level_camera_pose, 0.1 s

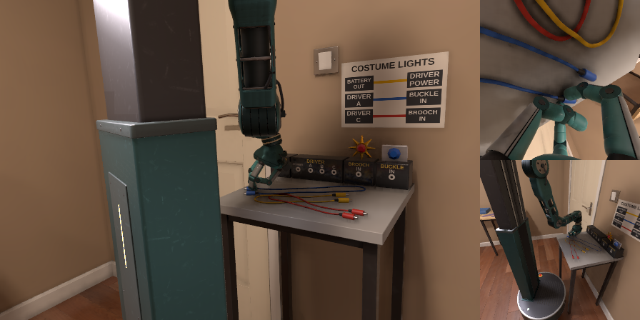R 35 274 975, -42 91 1, -91 -42 2, 26, tips 0 30 106, 14 8 136, -15 9 138. Base. Camera 273, -1 18 98, 100 5 0
R509569494458591501409458502026t500500500i500500500m500500500 B500500500

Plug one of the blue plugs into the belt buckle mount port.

R509569493458591500409458502009t500499500i491495492m512493490
